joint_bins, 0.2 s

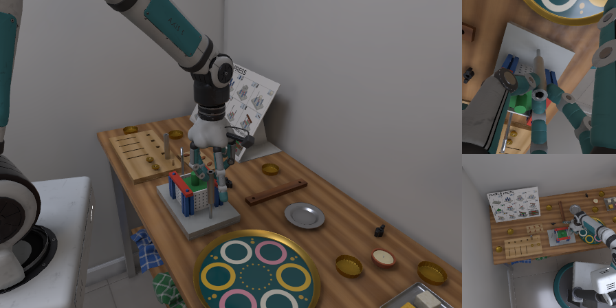R joints -31 11 121 0 49 -134, 428 226 983, -1 -1 -100, -97 25 0, 12, tips 0 -12 146, 97 -31 142, 9 12 147, -9 13 146, -97 -31 142. Torso joints 665. Base. Camera 282 -432 1416, 25 84 -49, 96 -27 3

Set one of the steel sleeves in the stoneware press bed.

128 141 132 128 111 128 0 128 128 128 128 128 128 128 128 128 128 128 128 128 128 128 128 128 128 128
